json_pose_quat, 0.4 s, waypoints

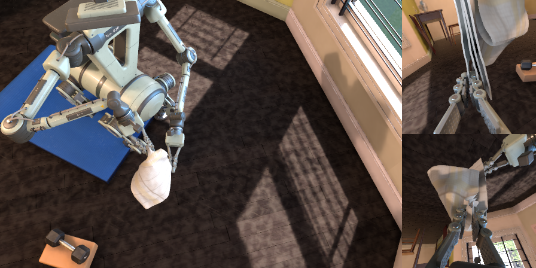R 527 -284 596, 56 -2 -83, 35 91 22, 10. L 582 -222 382, 53 -81 -24, -84 -54 0, 2. Camera 1000 -649 1728, -27 42 -87, 80 60 4
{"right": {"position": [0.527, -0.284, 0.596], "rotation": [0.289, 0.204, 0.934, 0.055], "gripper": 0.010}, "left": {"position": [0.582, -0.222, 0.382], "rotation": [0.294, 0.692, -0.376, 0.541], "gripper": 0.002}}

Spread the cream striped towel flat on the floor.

{"right": {"rotation": [0.290, 0.202, 0.934, 0.054], "gripper": 0.006}, "left": {"position": [0.581, -0.182, 0.393], "rotation": [0.316, 0.679, -0.401, 0.527], "gripper": 0.000}}
